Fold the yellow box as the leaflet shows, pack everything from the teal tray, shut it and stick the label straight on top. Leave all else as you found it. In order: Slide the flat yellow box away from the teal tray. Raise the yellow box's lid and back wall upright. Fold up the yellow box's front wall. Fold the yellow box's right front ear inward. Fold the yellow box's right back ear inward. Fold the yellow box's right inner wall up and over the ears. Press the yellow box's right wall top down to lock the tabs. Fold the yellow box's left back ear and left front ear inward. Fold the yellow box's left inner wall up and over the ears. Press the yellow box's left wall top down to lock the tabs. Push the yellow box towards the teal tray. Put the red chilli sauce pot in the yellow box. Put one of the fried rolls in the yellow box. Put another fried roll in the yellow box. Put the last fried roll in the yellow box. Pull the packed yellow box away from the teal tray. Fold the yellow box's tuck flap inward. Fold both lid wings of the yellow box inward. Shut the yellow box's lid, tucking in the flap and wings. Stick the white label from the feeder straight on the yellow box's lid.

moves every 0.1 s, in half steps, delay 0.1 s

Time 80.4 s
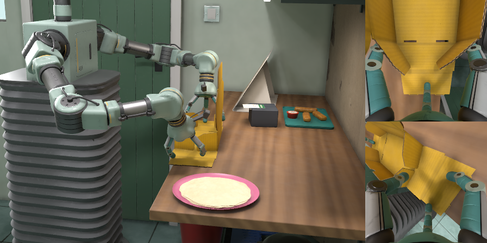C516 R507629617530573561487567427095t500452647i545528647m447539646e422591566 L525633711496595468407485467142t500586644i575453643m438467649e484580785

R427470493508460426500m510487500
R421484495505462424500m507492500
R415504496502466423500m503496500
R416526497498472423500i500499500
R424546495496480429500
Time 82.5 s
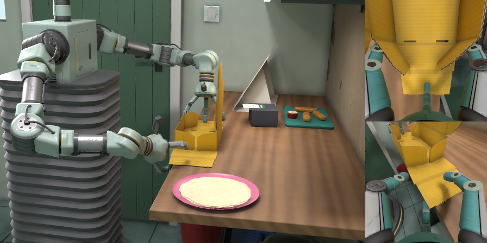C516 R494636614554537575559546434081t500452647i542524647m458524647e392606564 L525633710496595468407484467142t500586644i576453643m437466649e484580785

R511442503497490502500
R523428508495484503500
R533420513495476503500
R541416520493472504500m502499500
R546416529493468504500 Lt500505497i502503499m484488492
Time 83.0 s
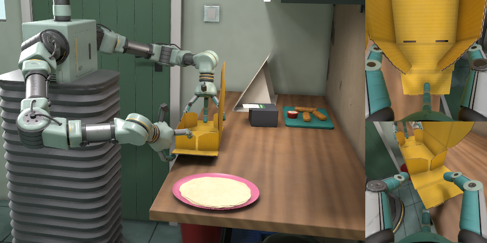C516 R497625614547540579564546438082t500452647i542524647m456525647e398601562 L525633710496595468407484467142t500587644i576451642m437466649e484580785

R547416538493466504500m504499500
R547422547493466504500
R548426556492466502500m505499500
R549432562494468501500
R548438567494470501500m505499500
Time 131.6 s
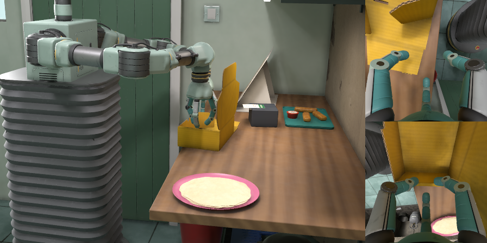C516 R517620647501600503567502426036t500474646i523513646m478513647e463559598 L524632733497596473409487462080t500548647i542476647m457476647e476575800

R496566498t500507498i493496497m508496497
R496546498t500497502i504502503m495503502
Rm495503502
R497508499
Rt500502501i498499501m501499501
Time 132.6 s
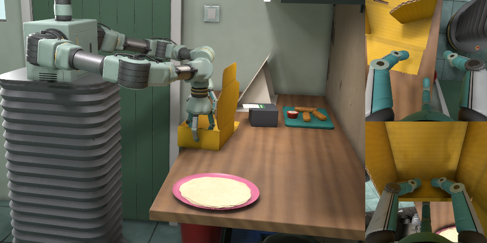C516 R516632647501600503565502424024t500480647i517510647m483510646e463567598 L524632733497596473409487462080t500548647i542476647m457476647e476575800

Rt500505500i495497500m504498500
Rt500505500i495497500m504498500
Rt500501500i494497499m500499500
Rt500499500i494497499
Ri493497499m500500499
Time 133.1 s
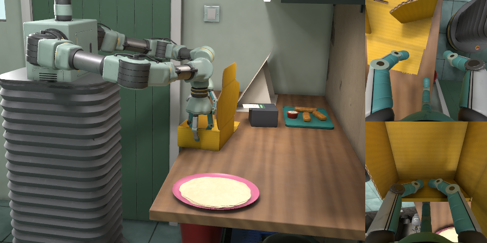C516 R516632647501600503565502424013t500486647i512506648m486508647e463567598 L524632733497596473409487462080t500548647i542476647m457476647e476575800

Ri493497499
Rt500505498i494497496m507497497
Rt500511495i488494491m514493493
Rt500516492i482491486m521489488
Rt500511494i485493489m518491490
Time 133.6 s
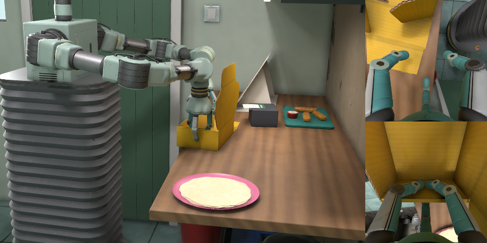C516 R516632647501600503565502424008t500488646i507502646m485507646e463567598 L524632733497596473409487462080t500548647i542476647m457476647e476575800

Rt500507496i488496493m514493492
Rm514493493
R496496498
hold
hold
R498496497
hold
hold
R496498498
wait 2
R494496501500488500500
R489496504500476500500
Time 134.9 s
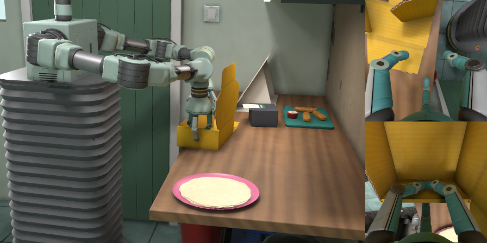C516 R516632646501600503565502424006t500490645i506501645m486507646e462567598 L524632733497596473409487462080t500548647i542476647m457476647e476575800

R485496506500468500500
R485496506500466500500
hold
R494496501500486500500
R496498500
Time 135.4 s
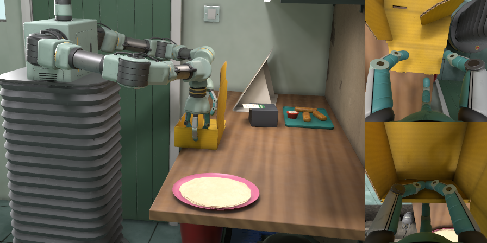C516 R515632648500600503577502436006t500490645i506501645m486507646e463566598 L524632733497596473409487462080t500548647i542476647m457476647e476575800

hold
hold
Ri489496494
Rt500502498i495500496m509496495
Rt500492501i507506500m499501499
Rt500485502i515511502m492505501
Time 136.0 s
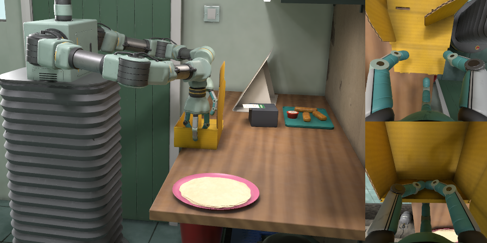C516 R514632648500600503578502438007t500489645i507501645m486507646e463565598 L524632733497596473409487462080t500548647i542476647m457476647e476575800

Rt500484502i516512502m491506501
Ri514510502m492506501
Rt500496500i506504501m496503500
Rm499501500
Rt500501500
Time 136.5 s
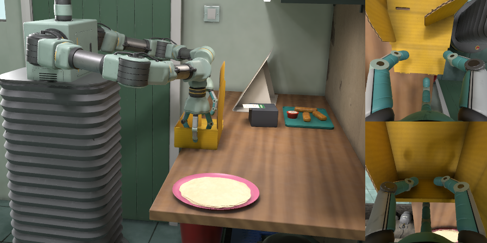C516 R514632648500600503578502438038t500473646i523513647m477514647e463565598 L524632733497596473409487462080t500548647i542476647m457476647e476575800

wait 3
R496494498
R496478498502502499500
R494458497502504499500e500486496
R494432497e499472494
R495418499500504500500 Le505508493
R496414500
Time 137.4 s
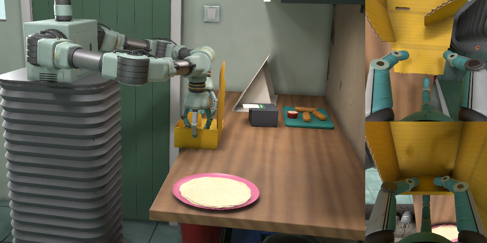C516 R514626647500600504577502437037t500474646i523513647m477514647e462564597 L524632733497596473409486462080t500548647i542476647m457476647e476575800

R498426501t500503500i497498500m503498500
R501450511505510497500t500506498i491495497m508495497
R508470523510524494500t500503500i497498500m503498500 L501496497500500500500
R515484542518540492500t500504500i496497500m504498500 L516498496503502501500
R521490557525554488500i498499501m502499501 L534500492503504501500
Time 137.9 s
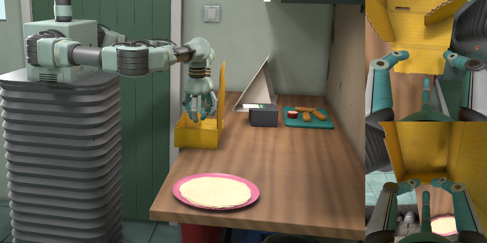C516 R515615649502600506573502431027t500478646i518510646m482511646e462557596 L524632733497596473409486462080t500548647i542476647m457476647e476576800

R525492568531564485500t500504500i496498500m503498500 L554502490504506500500
R527500572532568484500t500504500i495498500m504497500 L564502487504508500500
R522522559527560487500t500504500i496498500m504498500 L563502480503508498500
R512550541522546490500t500504500i496497500m504498500 L552502470503508498500
R501576518513528495500t500504500i496497500m504498500 L531502457
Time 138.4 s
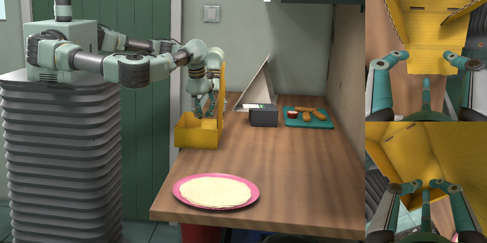C516 R520616662516597520541512410016t500484646i513508647m486508647e463566598 L534633731496597475407487465080t500548647i542476647m457476647e482575792

R492590502507514496500t500504500i496497500m504498500 L509502447
R488594491t500504500i495498500m504498500 L494500441
R487590489t500504501i495497500m504497500 L489500444
R491576492t500504501i495497500m504497500 L489500460
R493562495t500504500i495497500m504497500
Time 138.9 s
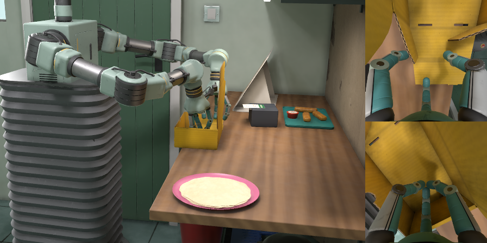C516 R520633663520595523533515407004t500490647i507504647m491505647e460579598 L537634721496597476406488467080t500548647i542476647m457476647e486575783

R496552498t500506500m505497500 L495498491
R497544499t500510495i487493492m512494493
R496530500t500506498i493496496m506497497
R496526500t500506497m505498497
Rt500510495i487494493m511495495
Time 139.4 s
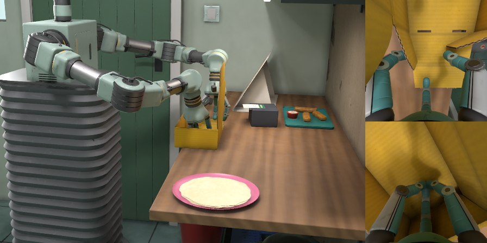C516 R520640662522595523533515407000t500492647i506503647m494502646e458584598 L536634719496597476406488467080t500548647i542476647m457476647e487575782

Rt500521487i474486481m523488483
Rt500530478i464480466m533482469
Rt500530478i464480465m534482468
Rm533482468
Ri465481466
L489498501
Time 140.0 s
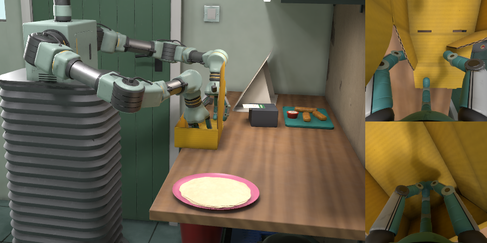C516 R520640662522595523533515407000t500493646i505502646m495502646e458584598 L536634719496597476406488467080t500548647i542476647m457476647e487575782

L471498502
L452498497
L443498489
L445498472
L455498457
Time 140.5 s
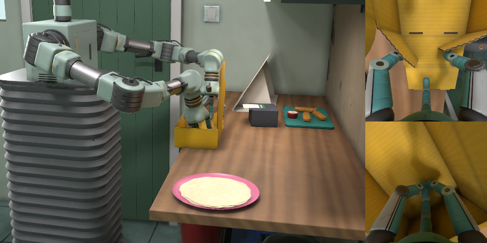C516 R520640662522595523533515407000t500494646i505502646m495502646e458584598 L530634719496597476406488467081t500548647i542475647m457476647e485576785

L465498442
L474498434i499503500
L482498432e516514452
Re496520509 L485498433t500501500
L489498444i502502499m501500499
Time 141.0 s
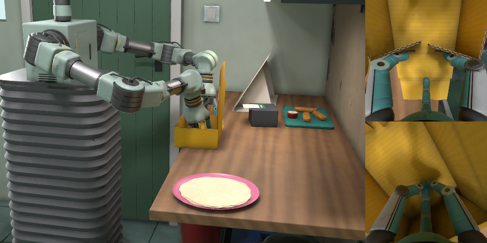C516 R520640662522595523533515407000t500494646i505502646m495502646e458584598 L524634708496597476407488467079t500547647i539475647m457476647e486577782

L493498463i503502499
Lt500502500
Li503500500
Li503499500
hold
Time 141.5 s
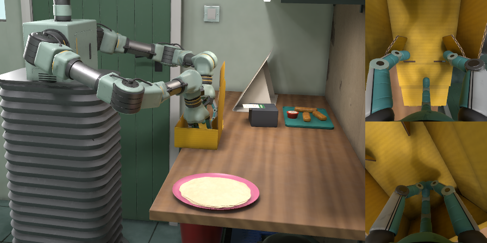C516 R520640662522595523533515407000t500494646i505502646m495502646e458585598 L523634703496597476406488467079t500548647i541478646m459476646e488579777

hold
Li503498500
hold
Lt500501499
L501498497
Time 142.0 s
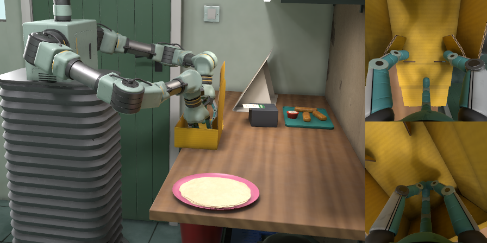C516 R520640662522595523533515407000t500494646i505502646m495502646e458585598 L523634703496597476406488467080t500548647i542477646m458476646e488579776

Li501498501
hold
L499498498
hold
L500498512t500501501i500499500
L505496536498498501500
L507490565491496500500
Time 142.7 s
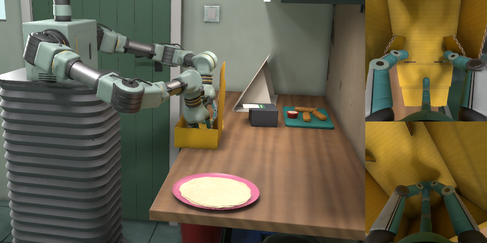C516 R520640662522595523533515407000t500494646i505502646m495502646e458585598 L523634702496597476406488467081t500548646i543476647m458476646e488579776

L504482592479492503500i499500500
L492472603463488503500
L476462608445480504500t500499500
L460460603431472505500
L446464595423468502500
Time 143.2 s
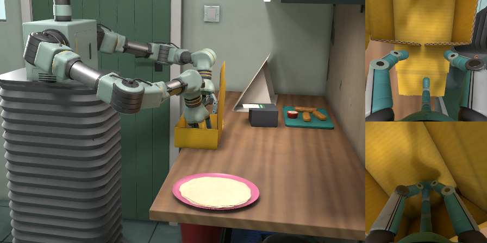C516 R520640662522595523533515407000t500494646i505502646m495502646e458585598 L523631717496592461408481464081t500549647i542475647m458476646e479580794

L435476581424466500500
L428490564429466497500
L425502550434468494500
L429516541439468494500
L435530535442468492500e380508557
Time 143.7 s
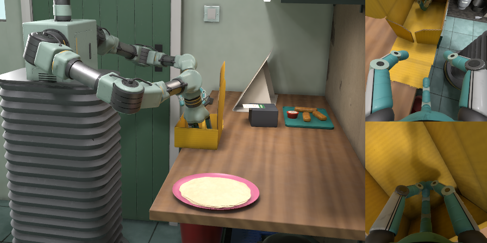C516 R520640662522595523533515407000t500494646i505502646m495502646e458585598 L511626732509563423416463460081t500548647i542475647m458476646e450586820

R491524500500500504500 L458546527455470494500
L482558517469474495500
L502554508
L505536501493490500500
L503516498
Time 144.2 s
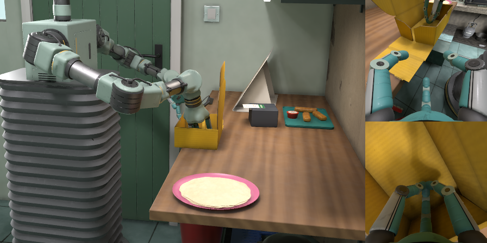C516 R520640662522595523533515407000t500494646i505502646m495502646e458585598 L504633737526539412422454457081t500548647i542475647m458476646e433590827

hold
hold
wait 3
L501500497
hold
hold
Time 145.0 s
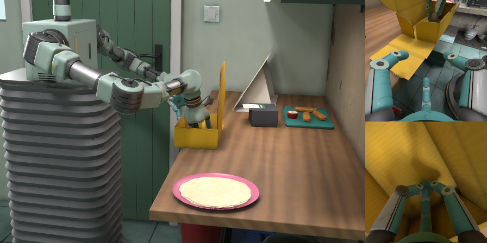C516 R520640662522595523533515407000t500494646i505502646m495502646e458585598 L505636737528537412423454456081t500548647i542475647m458476646e433593826

hold
L503498498
L518496495
L534496492
L550496490
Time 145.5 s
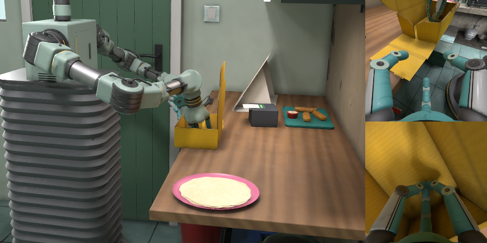C516 R520640662522595523533515407000t500494646i505502646m495502646e458585598 L506636736528537412423454456081t500548647i542475647m458476646e433593826

L554492490
L541474491503502501500
L526452492504506500500
L519432489505514501500
L522420483505522501500
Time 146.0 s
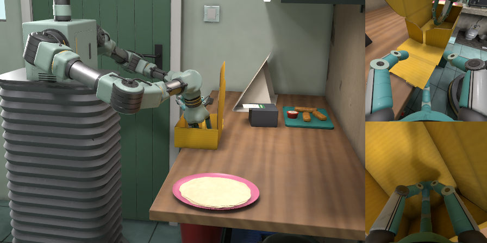C516 R520640662522595523533515407000t500494646i505502646m495502646e458585598 L514632735526538411422454457081t500548647i542475647m458476646e439595822

L529416474507526500500
L530418464507530500500
L531422457507530500500m502500501
L529424449507532500500m503500501
L529428442507532500500
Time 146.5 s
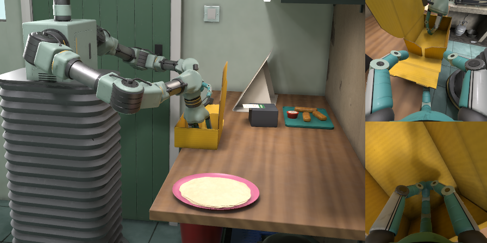C516 R520640662522595523533515407000t500494646i505502646m495502646e458585598 L519617729510542410416455469083t500548647i542475647m455475647e451590818

L528432436507532500500m505501500
L525440431507530501500m506502500
L522446425506528499500
L514452420504520500500
L508458417
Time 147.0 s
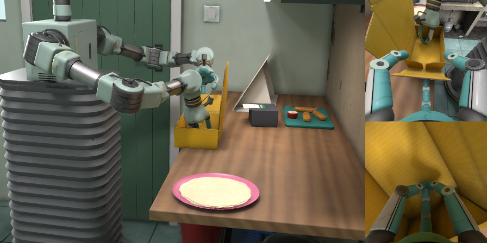C516 R520640662522595523533515407000t500494646i505502646m495502646e458585598 L523606717492546412412456485081t500548647i542475647m458476647e467587806

L500466419500506500500m503501499
L493476428
L494484448
Lm502500500
L498496488m501500500
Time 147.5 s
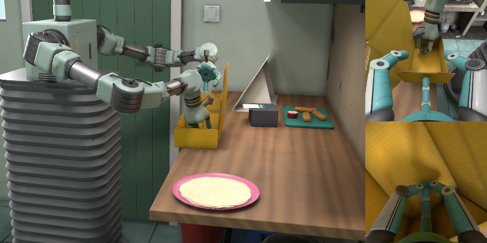C516 R520640662522595523533515407000t500494646i505502646m495502646e458585598 L523600704488547412411456489079t500548647i542475647m460477646e475586797

hold
L498498497m500499500
hold
L499498494m499499500
L495500480
L492502461500502500500m499500500
L488508442500504500500m499500500
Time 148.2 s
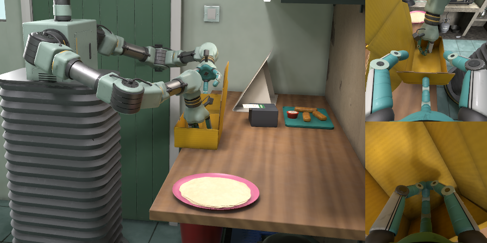C516 R520640662522595523533515407000t500494646i505502646m495502646e458585598 L523600703488547412411456488080t500548647i542475647m460476646e476586796

L487514434
L487526434m498500501
L488536438
L489544449500500500500
L492546461
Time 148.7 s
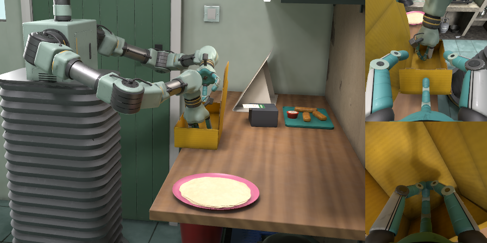C516 R520640662522595523533515407000t500494646i505502646m495502646e458585598 L521603692487547413411456490082t500548647i542475647m457475647e478589790

L495534475m500501500
hold
Lm499500500
L500500500
L503486517498500501500m498499500
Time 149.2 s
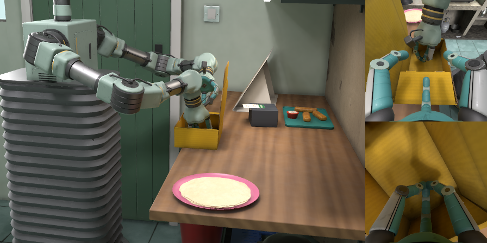C516 R520640662522595523533515407000t500494646i505502646m495502646e458585598 L520609687487547413411456490080t500548647i542475647m460477647e479592787

L506472538496500500500
L512460565491500500500m497498500
L515458586488500502500
L516468601486500503500m496497500
L517482610483500503500
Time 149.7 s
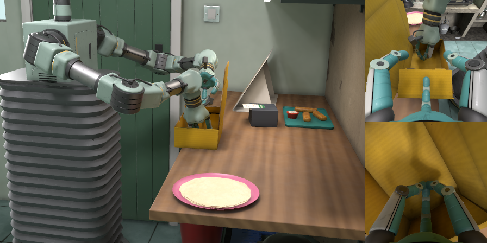C516 R520640662522595523533515407000t500494646i505502646m495502646e458585598 L522605694487544411411455491080t500548647i542475647m460477646e477590792

L518496612483500503500
L518510607483500503500
L515514595485500502500
L513516580488500502500m501501501
L507510553m502501500
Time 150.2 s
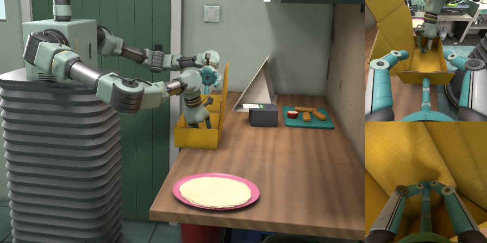C516 R520640662522595523533515407000t500494646i505502646m495502646e458585598 L525604715486534407412453496082t500548647i542475647m456475646e471590801

L505506529
L500502509
hold
hold
L503504521506494499500
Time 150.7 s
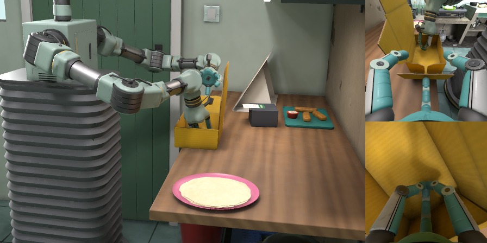C516 R520640662522595523533515407000t500494646i505502646m495502646e458585598 L527605722486531406412452498081t500548647i542475647m458476646e469590802

L507508544511486499500
L512516569515480498500
L514524577517476497500
L510544561515480498500
L506566538511486499500
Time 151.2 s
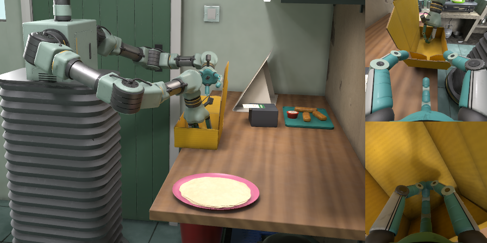C516 R520640662522595523533515407000t500494646i505502646m495502646e458585598 L529608732495538408413454486081t500548647i542475647m458476646e465588807

L502578515504492500500
L501578502
L497556479500500500500
L492532454500504500500
L486512432500508500500
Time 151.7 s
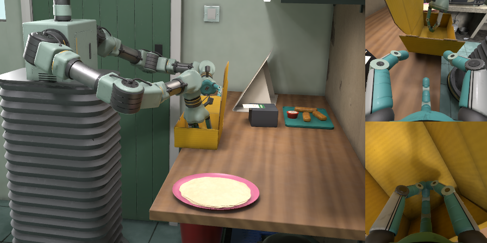C516 R520640662522595523533515407000t500494646i505502646m495502646e458585598 L529622734500540408413454480081t500548647i542475647m458476646e462592808

L484504419502510499500
L484500415504512500500
L485500417506514499500
L486498418509514500500
L486498423512516500500
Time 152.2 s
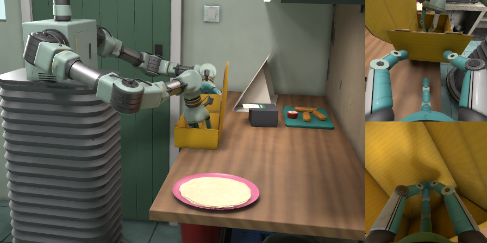C516 R520640662522595523533515407000t500494646i505502646m495502646e458585598 L527623720493542410412455486081t500548647i542475647m458476646e466595803

L486494427518512499500
L486490432521510497500
L489488437528506496500
L489488440529502495500
L490490446534500495500
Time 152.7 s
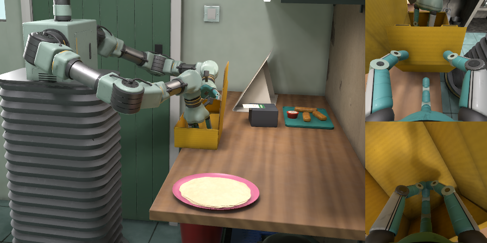C516 R520640662522595523533515407000t500494646i505502646m495502646e458585598 L524622707487553416410458487080t500548647i542475647m458476646e472593796

L491492452532500496500i500501500
L494496465525500495500
Li500501499
hold
hold
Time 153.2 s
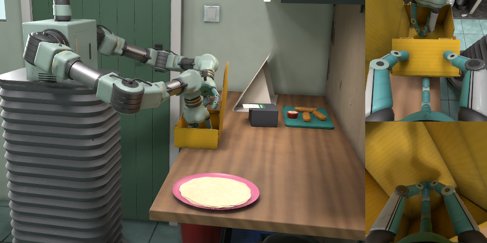C516 R520640662522595523533515407000t500494646i505502646m495502646e458585598 L523622700489567426409463480080t500548647i541476646m458476646e478588791

hold
L498500497504500500500
L497502495512500500500i500500501
L496504489524500498500
L496508484534500495500
L495510480543500494500
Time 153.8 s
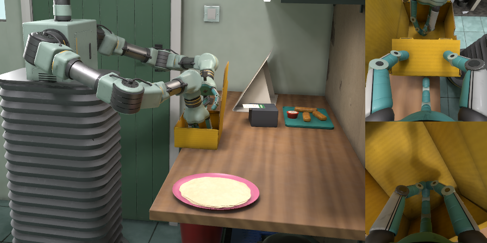C516 R520640662522595523533515407000t500494646i505502646m495502646e458585598 L523622700489570430409464478080t500548647i542476646m458476646e479586790

L495512480549500493500
L496514481552500494500
L496514481552500494500
L498514485549500493500
L497512486544500493500
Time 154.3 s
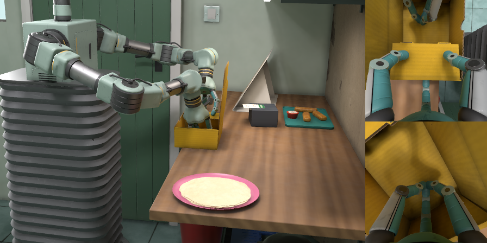C516 R520640662522595523533515407000t500494646i505502646m495502646e458585598 L522625697493588453408477469080t500548647i542476647m458476646e486577782

L499510489535500494500
L498508492529500495500t500496500i496502500m504502500
L498514492532500496500t500495500m504503500
L498518492536500495500t500495500i495502500m504503500
L498518492532500496500t500495500m500501500
